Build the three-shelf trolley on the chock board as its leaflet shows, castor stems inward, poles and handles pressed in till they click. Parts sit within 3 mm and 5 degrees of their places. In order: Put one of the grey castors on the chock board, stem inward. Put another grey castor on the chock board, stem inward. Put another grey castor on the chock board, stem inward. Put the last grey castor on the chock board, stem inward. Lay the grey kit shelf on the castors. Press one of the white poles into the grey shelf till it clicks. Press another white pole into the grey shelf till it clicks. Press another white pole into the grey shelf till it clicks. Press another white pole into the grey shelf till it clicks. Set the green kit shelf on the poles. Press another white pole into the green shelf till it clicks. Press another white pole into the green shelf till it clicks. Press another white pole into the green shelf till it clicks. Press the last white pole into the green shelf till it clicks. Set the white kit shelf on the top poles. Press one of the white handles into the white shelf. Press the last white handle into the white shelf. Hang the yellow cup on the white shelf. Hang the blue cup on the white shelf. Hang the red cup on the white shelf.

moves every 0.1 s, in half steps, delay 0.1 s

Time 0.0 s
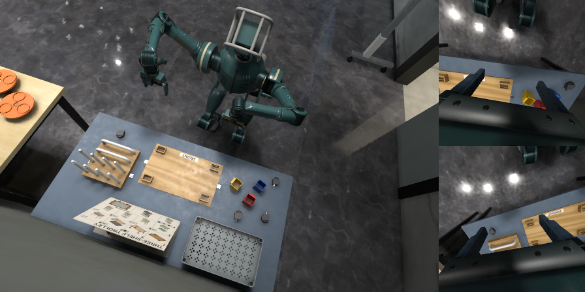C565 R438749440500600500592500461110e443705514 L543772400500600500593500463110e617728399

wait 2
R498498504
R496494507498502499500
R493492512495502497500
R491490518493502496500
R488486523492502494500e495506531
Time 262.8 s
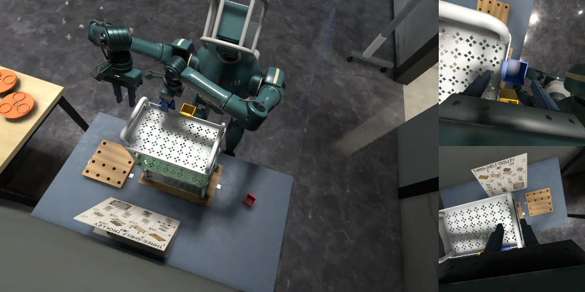C565 R434669362491594468405501531036e403659430 L467694385476597505530502595085e546660352

L590430459492508502500
L601442452490510502500
L605456447488512501500
L608468446488514501500
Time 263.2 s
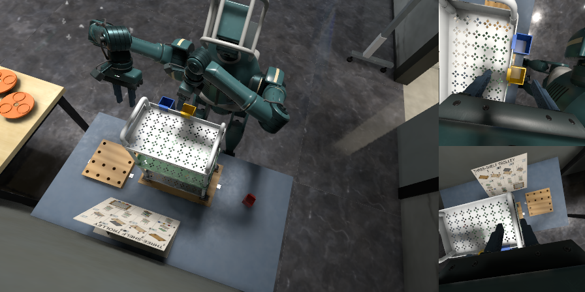C565 R434669362491594468405501530036e403659430 L488681376475597500536509593085e564657347

L611480444488516501500
L612492442488520501500e617514490
L612506439487522500500e623518500
L611518441486524497500e615536500
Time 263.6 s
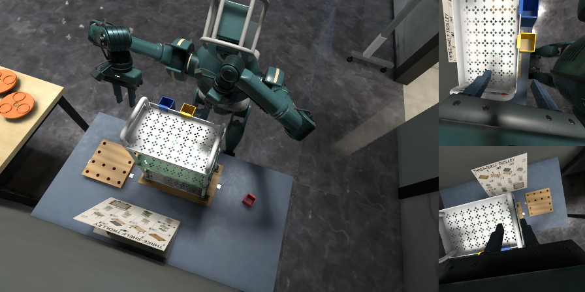C565 R434669361491594468405501530036e403659430 L512679364473596495549518585085e589660344

L606536441485528494500e613542508
L600550440485530494500e614550515
L594564443487532495500e602564518
L585576446488532493500e591572521
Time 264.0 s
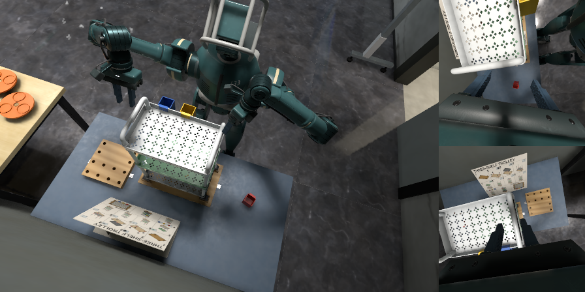C565 R434669362491594468405501530036e403659430 L534689351474596491567525570085e613672347

L577586448486534492500
L568592453486534492500
L562598456487534491500
L557604458487536491500
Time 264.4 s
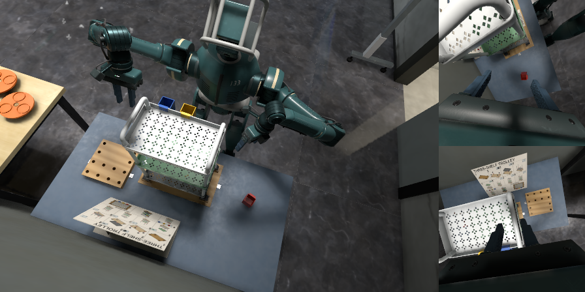C565 R434669362491594468405501530036e403659430 L549709341476596487583527548085e630688354

L550608461489536492500
L545610463490534490500
L541612465490534490500
L537614465490534490500
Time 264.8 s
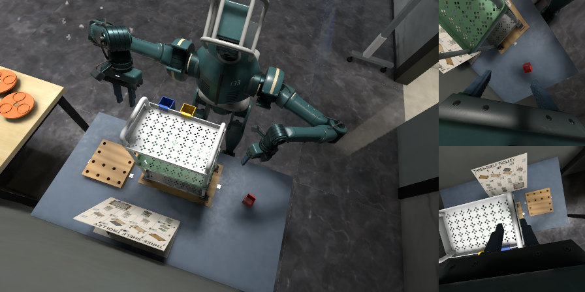C565 R434669362491594468405501531036e403659430 L559733333479597486595523523085e640698364

L534616466490534490500
L533616468490534490500
L530616469489534492500
L528618469490534493500
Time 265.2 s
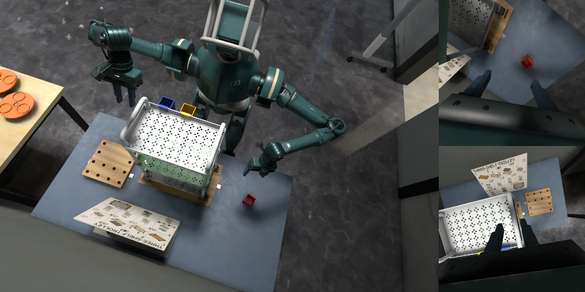C565 R434669362491594468405501531036e403659430 L567759326483597483598517496085e643703369

L526618468491534491500
L524618468491534491500
L523620469489532492500e485524485
L522620471489532492500
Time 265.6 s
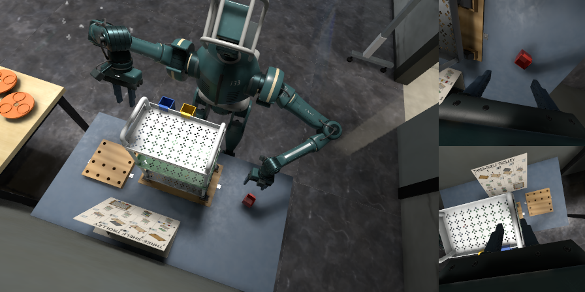C565 R434669361491594468405501531036e403659430 L573785319485597481595509470085e641709367

L520612472490532493500
L518602475492528494500
L514578478492522494500
L510556485494514494500
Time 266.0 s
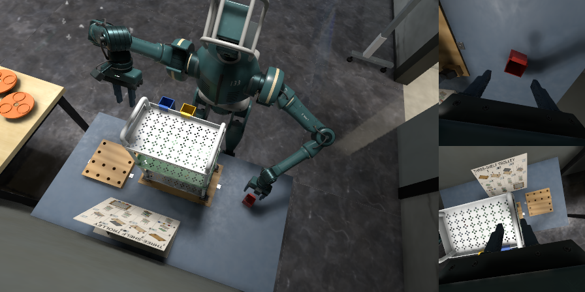C565 R434669361491594468405501531036e403659430 L577807314486597479587501450085e637716364

L505530491496508498500e490506490
hold
hold
L500500500
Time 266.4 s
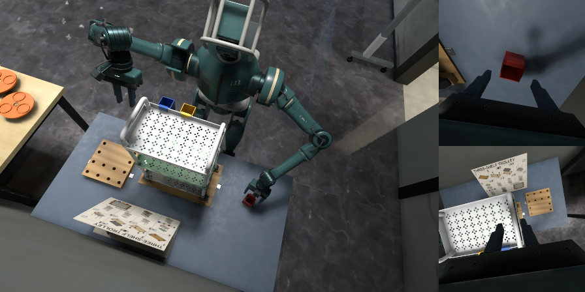C565 R434669362491594468405501531036e403659430 L578811313486597478585500447085e635717363

hold
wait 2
L499512497500502500500
L497524494500506500500
L496538491500508500500
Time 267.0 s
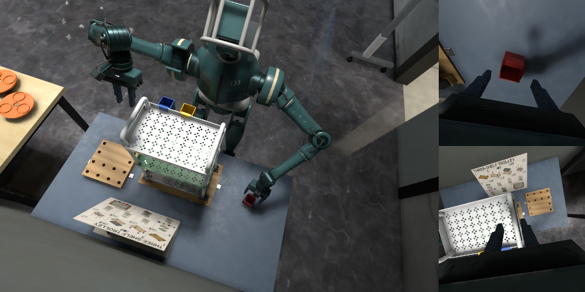C565 R434669362491594468405501531036e403659430 L578813312486597478584500445085e634718362

L492546489500506500500
L494546490500504500500
L495540493
L495530493
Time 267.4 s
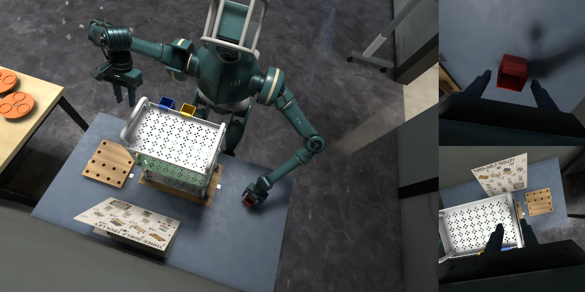C565 R434669361491594468405501531036e403659430 L577823310485597479582500443085e630723359

L496522495
L499512497
L500504500
hold
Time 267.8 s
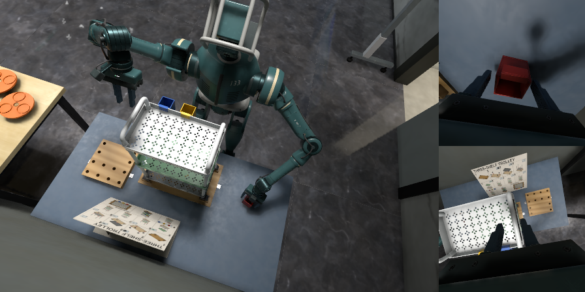C565 R434669362491594468405501531036e403659430 L576826309485597478582500443085e628725358

hold
L500500500500500500460
L500500500500500500460
L500500500500500500460
L500500500500500500460
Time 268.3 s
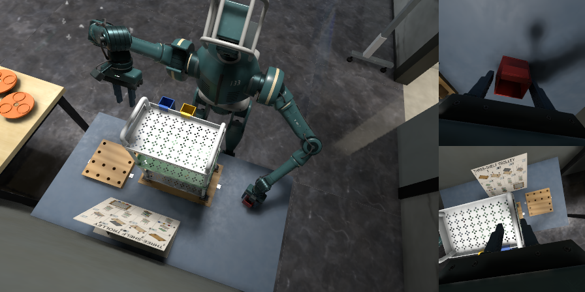C565 R434669362491594468405501531036e403659430 L576826309485597478582500443065e628725358

L500500500500500500460
L500500500500500500460
L500500500500500500490
L500500500500500500490
L500500500500500500490
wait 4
L500482500
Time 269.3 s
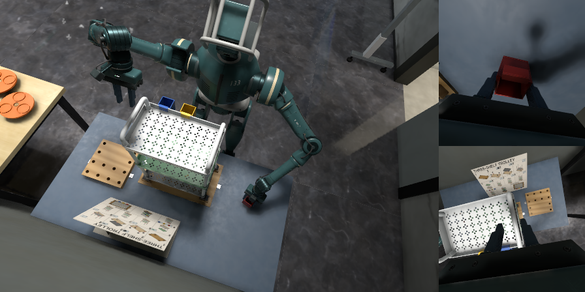C565 R434669362491594468405501531036e403659430 L576826309485597478582500443055e628725358

L500462500
L500438500500498500500
L498420504502494501500
L495398509504484505500
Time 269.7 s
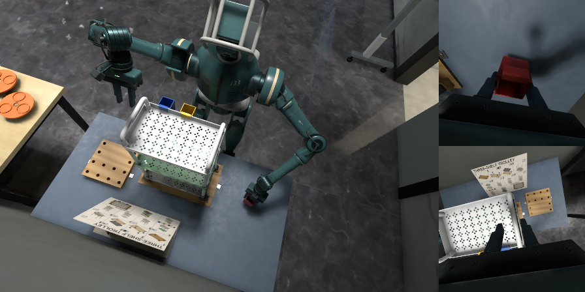C565 R434669361491594468405501531036e403659430 L576813310485597478583500444055e633719360

L492386519510474507500
L489380528515464510500
L485382537519454510500
L483384545521444511500
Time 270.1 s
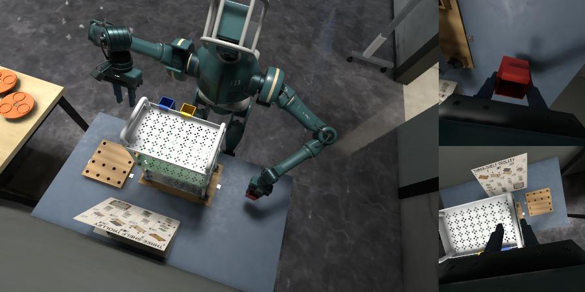C565 R434669362491594468405501531036e403659430 L574788316484597483594510468055e640710365

L480386550524438510500
L476390558527434510500
L473394560527430510500
L471400564526428507500e501474498
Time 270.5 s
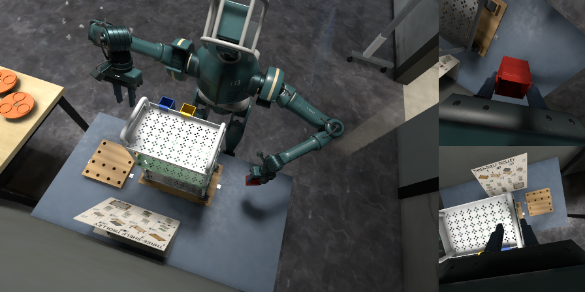C565 R434669361491594468405501531036e403659430 L568764328482598492596519519055e643704369

L470404565528428503500e498476492
L469408567529428502500e491480484
L465412570528426499500e486478475
L464416572527426496500e477480467
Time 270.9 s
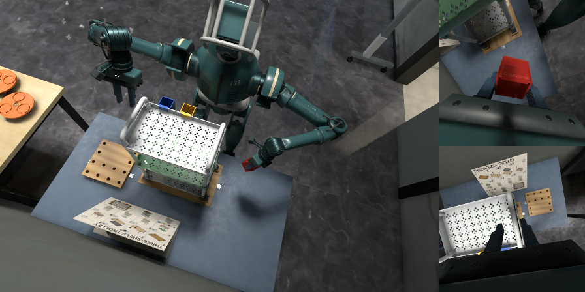C565 R434669362491594468405501531036e403659430 L562744342482598501572512569055e641699366

L461418572525428495500e471476464
L460422571524428493500
L458424571524426490500
L453428568523426487500
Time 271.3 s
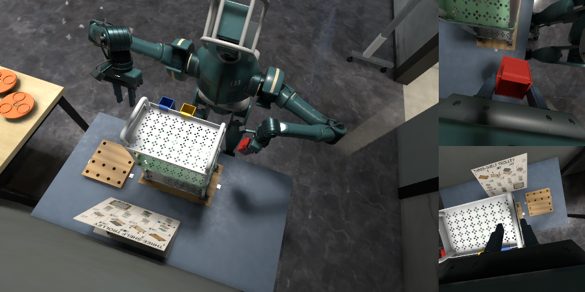C565 R434669362491594468405501531036e403659430 L553727357485598509526496597055e633692357

L449430566523426487500
L447434562522426484500e426436456
L444438559519428481500e421424465
L436442552516428479500
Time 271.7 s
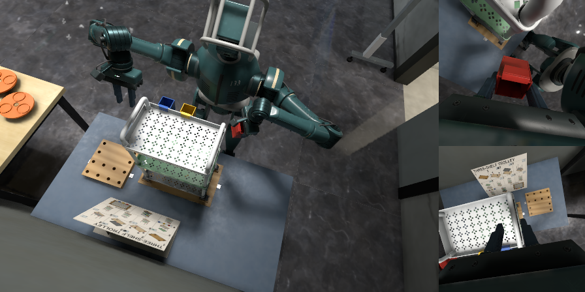C565 R434669361491594468405501531036e403659430 L542712371490598516471481594055e618679347

L431446545514428478500
L425454535513428475500
L419460525511428472500
L416468514506432472500
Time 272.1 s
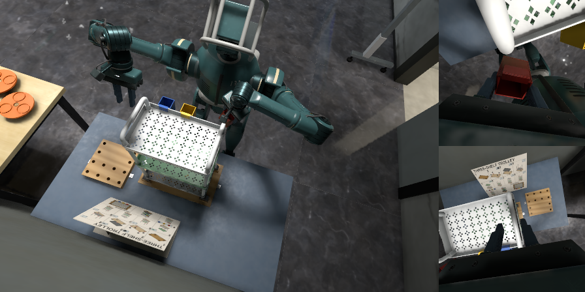C565 R434669361491594468405501531036e403659430 L526702378499597522424485563055e596663345

L417478508503438472500
L432494500502452479500
L450508496501468485500
L475520496499484493500
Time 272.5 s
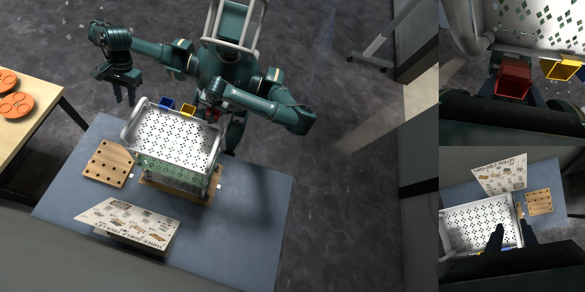C565 R434669362491594468405501531036e403659430 L511700379507596525405499531055e579655347

L492524498
L500518500
hold
hold
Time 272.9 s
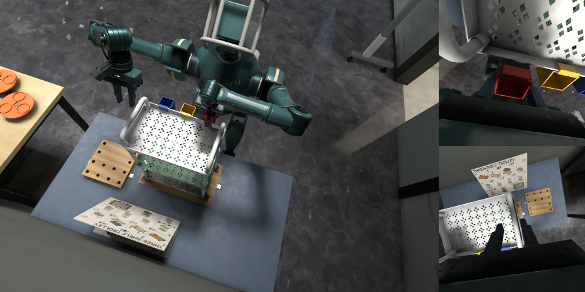C565 R434669361491594468405501531036e403659430 L510703379507597525404499529055e578656346

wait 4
L499502497
L499504493
L498506490500498500500
L498506490
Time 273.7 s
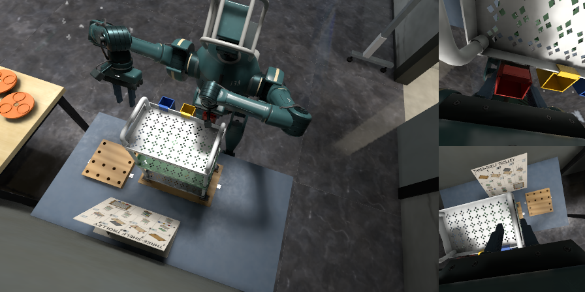C565 R434669361491594468405501531036e403659430 L510704377507597525404499529055e578657346

L498506490
L499506493
hold
L500500500
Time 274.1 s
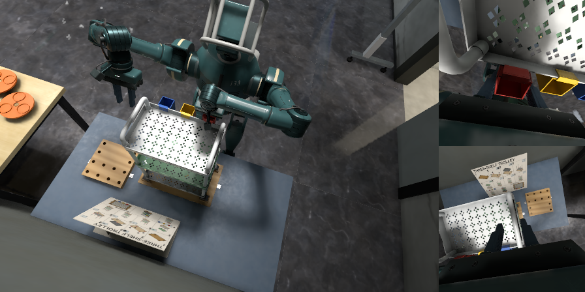C565 R434669362491594468405501531036e403659430 L509705376507597525404499528055e578657345

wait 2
L500502500
L500506500
L500510500
L500512500
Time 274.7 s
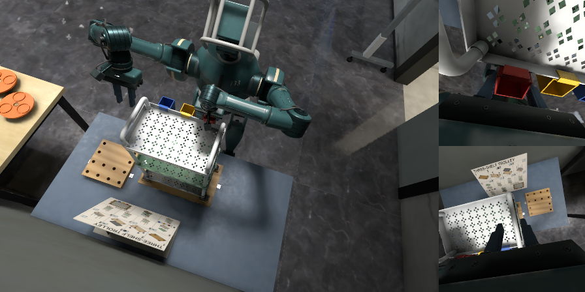C565 R434669362491594468405501531036e403659430 L509706376507597525404500528055e578658345

L500512500
L500510500
L500510500
L500510500
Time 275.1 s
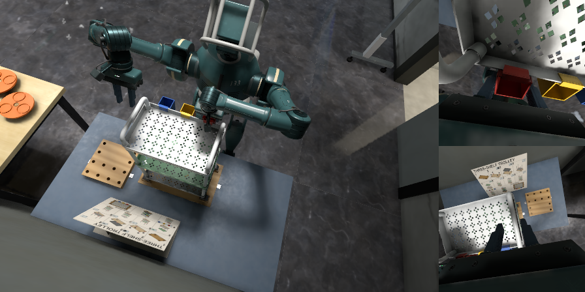C565 R434669362491594468405501531036e403659430 L509709376507597525404499528055e578659344

L500512500
L500512500
L500510500
L500510500
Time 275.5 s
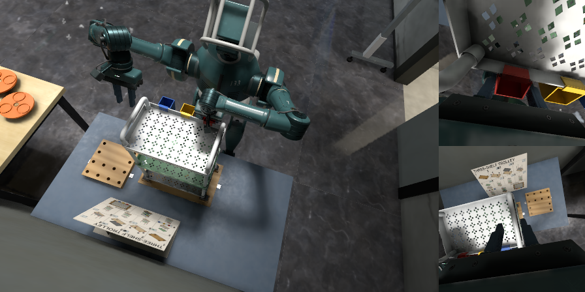C565 R434669361491594468405501531036e403659430 L509711376507597525404499528055e578660344

L500510500
L500500500
hold
hold
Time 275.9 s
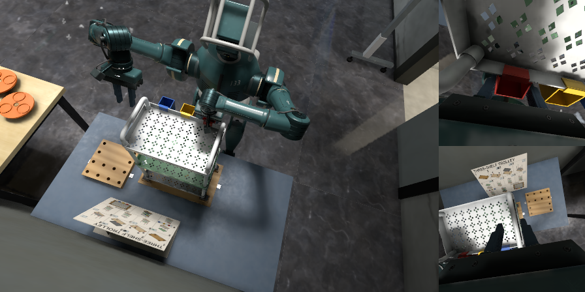C565 R434669361491594468405501531036e403659430 L509712376507597525404500528055e578660344

hold
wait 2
L500500500500500500521
hold
hold
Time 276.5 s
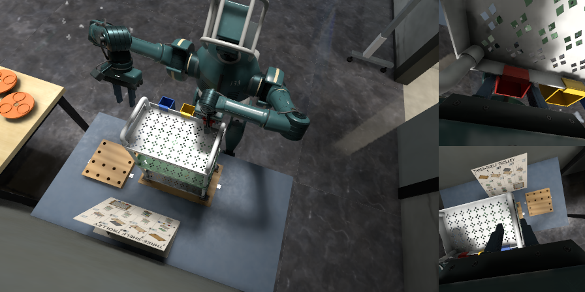C565 R434669362491594468405501531036e403659430 L509712376507597525404500528067e578660344

hold
L500498500
R502492508e502492508 L499488497
R506480519e507482517 L498474492
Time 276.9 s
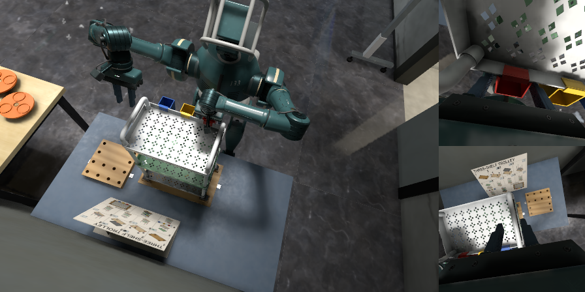C565 R434668362491594468405501531036e404658431 L509711376507597525404500528076e578659344

R510466532e509478521 L497458489
R512460541e508480518 L496446491
R511464535 L488442505
R507474524 L483440523499500502500
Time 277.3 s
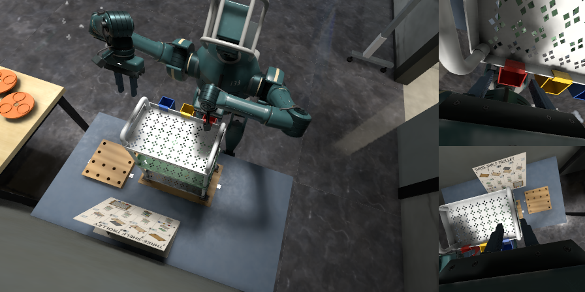C565 R437661369491594468405501531036e405654435 L508700375507597525404499528076e577655346

R502486513 L479428534
L479416539
L482414538
R500500500 L485422533501500498500
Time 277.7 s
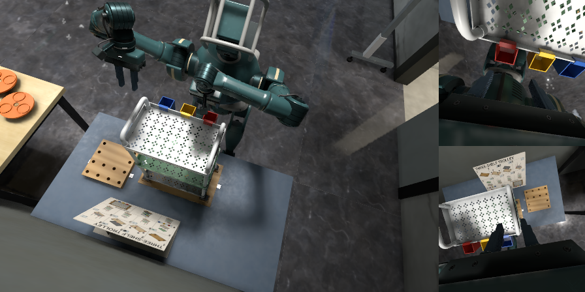C565 R437659371491594468405501531036e406654435 L504683383506597524404499528076e571647353

L490440524
L492462514
L496482507
hold
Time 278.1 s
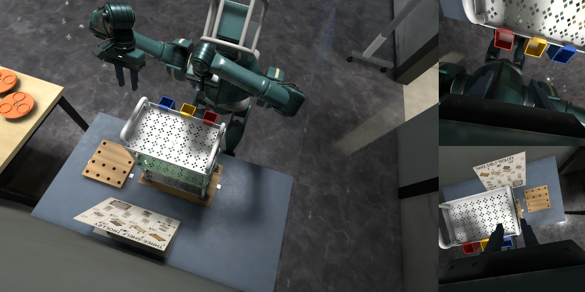C565 R437659371491594468405501531036e406654435 L502673386506597525404499529076e568643357

hold
hold
hold
hold
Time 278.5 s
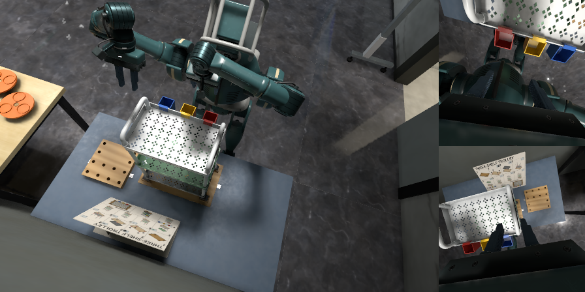C565 R437659371491594468405501531036e406654435 L502673386506597525404499529076e568643357

hold
hold
hold
hold
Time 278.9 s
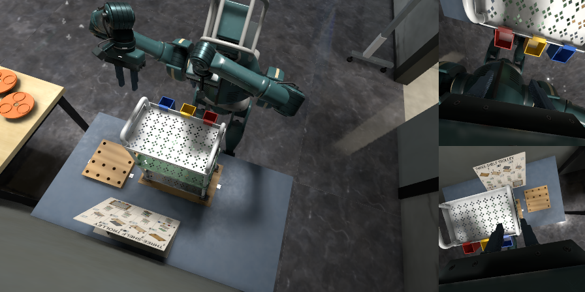C565 R437659371491594468405501531036e406654435 L502673386507597525404499529076e568643357

done
